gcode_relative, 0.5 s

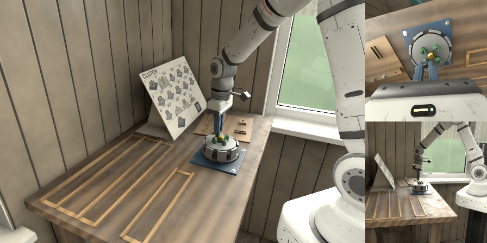R 153 -456 105, 0 0 -100, 80 61 0, 12. Base. Camera 540 220 507, -31 -84 -44, -94 34 1

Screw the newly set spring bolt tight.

G91 G1 X0.5 Y0.1 Z0.6 A0.1 B-0.1 C-10.4 S27.4
